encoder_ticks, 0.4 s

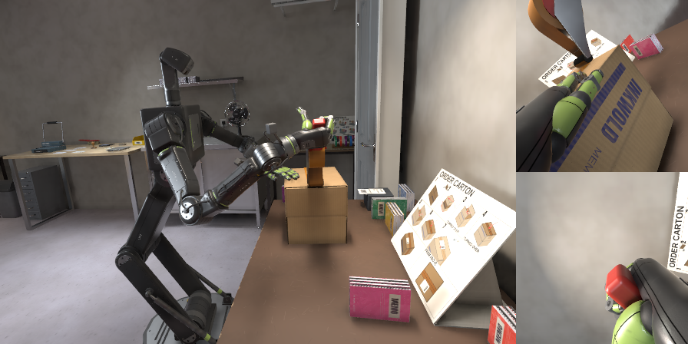R joints 24 28 15 99 83 -28 82, 585 -365 476, 47 61 64, 87 -43 -24, 62, tips 15 -36 106, 20 41 65, 5 39 65, -10 34 63, -20 41 67. L joints 56 27 -83 115 13 -48 53, 433 -89 161, 29 -31 -91, -59 68 -43, 31, tips 55 -104 75, 28 -145 94, 4 -155 100, -18 -145 96, -40 -122 85. Torso joints 465. Base. Camera 425 -1283 528, -6 97 -23, 100 4 -7
2320,2368,2220,3177,2989,1734,2979,62,15,-36,106,20,41,65,5,39,65,-10,34,63,-20,41,67,2686,2353,1103,3355,2201,1506,2650,31,55,-104,75,28,-145,94,4,-155,100,-18,-145,96,-40,-122,85,465,0,0,2048

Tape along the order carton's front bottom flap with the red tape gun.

2310,2371,2274,3117,3114,1694,2864,64,15,-36,106,20,44,60,5,42,59,-13,35,54,-19,42,64,2695,2350,1095,3348,2228,1499,2644,15,56,-104,75,26,-143,97,5,-146,109,-17,-139,103,-40,-120,87,465,0,0,2048
